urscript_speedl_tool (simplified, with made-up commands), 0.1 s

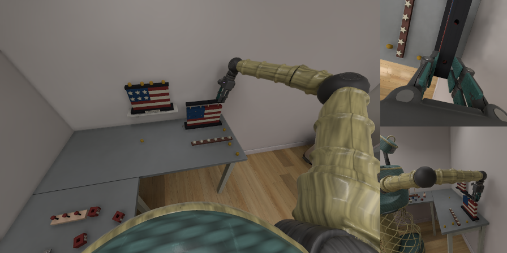R 222 489 802, -23 97 -4, -18 0 98, 30. Base. Head -12 44. Camera 726, 0 69 72, 100 0 0

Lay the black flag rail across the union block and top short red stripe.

speedl(in_tool([-0.010, 0.000, 0.028, 0.00, 0.00, 0.00]), a=5)
rq_move(209)
set_base([0.000, 0.000, 0.00])
set_head([0.00, 0.00])
